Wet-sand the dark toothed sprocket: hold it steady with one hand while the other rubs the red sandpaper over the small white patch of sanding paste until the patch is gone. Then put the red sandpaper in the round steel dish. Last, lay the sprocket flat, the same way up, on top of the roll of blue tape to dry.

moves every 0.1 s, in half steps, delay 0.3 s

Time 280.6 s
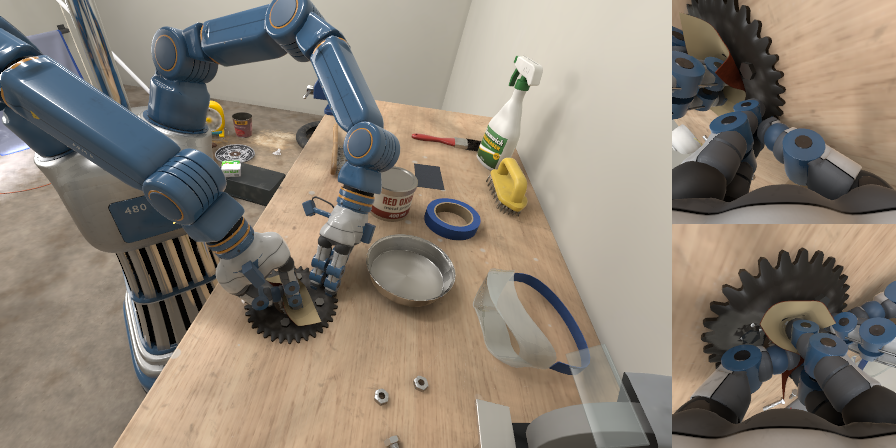C541 R486608329551586494580455539000t500502604i518511621m482512621e391534360 L505610344477585453539552576000t500488605i512472625m484471625e483534432

Li499508498m500507499
L498522501i499509498m500509498
Li499510498m500510498
R497508497 Li499510498
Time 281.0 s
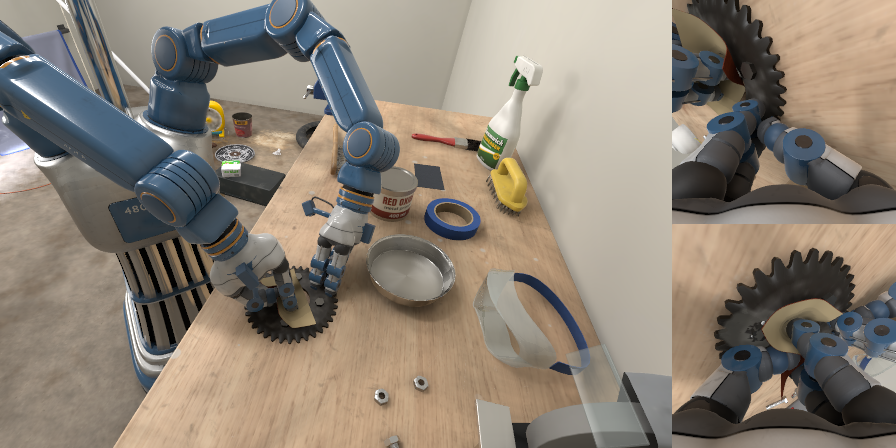C541 R484608329551586494580455539000t500502604i518511621m482512621e390534359 L505610344477585453539552576000t500488605i512472625m484473625e483534432

R496508493 Li499511498
R493508488 Li499512497m501508498
R493508485 Li499512497
R494508484 Li499513496
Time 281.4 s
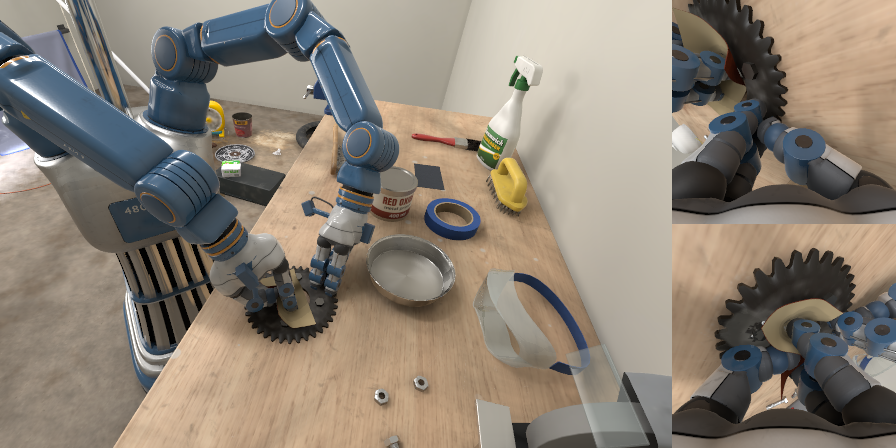C541 R484608329551586494580455539000t500502604i518511621m482512621e390534359 L505610344477585453539552576000t500488605i512473625m484474625e483534432

R497508484 Lm501508498
R501506486 Lm501509498
R505492490
R507482496m504490495 Li500512496
